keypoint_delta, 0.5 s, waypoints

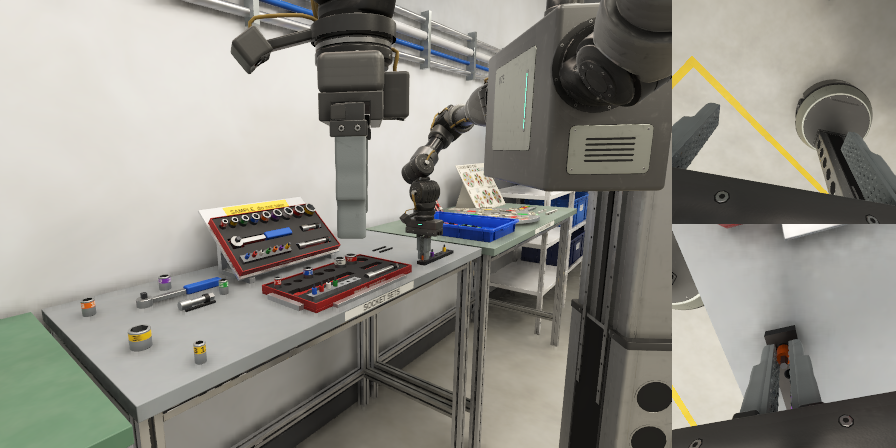R 279 347 1270, 0 100 0, -74 0 68, 11. L 16 53 352, 0 100 0, 9 0 100, 110. Base. Camera 1255, 0 18 98, 100 2 0

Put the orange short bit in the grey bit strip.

R477437477491501508507501493 L500500500 B500500500
